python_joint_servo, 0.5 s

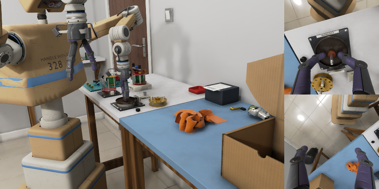R joints 154 27 -123 111 -71 49 77, 335 -235 1083, 0 0 -100, 0 100 0, 126, tips 0 -74 146, 0 74 147. L joints 113 22 -112 127 -67 7 136, 303 176 866, 0 0 -100, -56 83 0, 32, tips 0 25 146, 0 -24 146. Torso joints 443. Base. Camera 768 -939 1236, -31 91 -29, 95 31 -5
right.servo_j([2.682, 0.463, -2.142, 1.940, -1.234, 0.862, 1.345])
right.gripper.move(0.126)
right.move_thumb(0.000, -0.074, 0.146)
right.move_index(0.000, 0.074, 0.147)
left.servo_j([1.970, 0.388, -1.958, 2.211, -1.174, 0.125, 2.381])
left.gripper.move(0.032)
left.move_thumb(0.000, 0.025, 0.146)
left.move_index(0.000, -0.024, 0.146)
torso.move(0.443)
base.move(0.000, 0.000, 0.000)

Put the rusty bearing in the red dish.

left.servo_j([1.958, 0.386, -1.963, 2.209, -1.171, 0.110, 2.378])
left.gripper.move(0.023)
left.move_thumb(0.000, 0.020, 0.146)
left.move_index(0.000, -0.019, 0.146)
